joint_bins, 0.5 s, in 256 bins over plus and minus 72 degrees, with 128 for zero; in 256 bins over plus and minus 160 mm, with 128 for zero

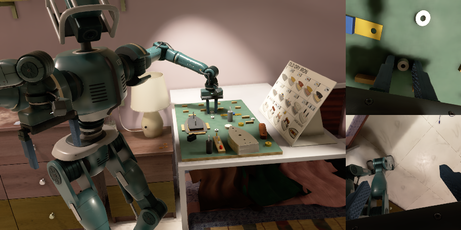R joints 10 107 11 123 -65 97 -145, 307 -370 275, 0 0 -100, 0 -100 0, 110. L joints 87 109 -107 103 -94 70 -60, 244 575 29, 0 0 -100, -81 -59 0, 29. Torso joints 387. Base. Camera 901 -714 603, -53 76 -38, 83 56 -6

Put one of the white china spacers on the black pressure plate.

128 128 128 128 128 128 128 255 128 128 128 128 128 128 128 27 128 128 128 128
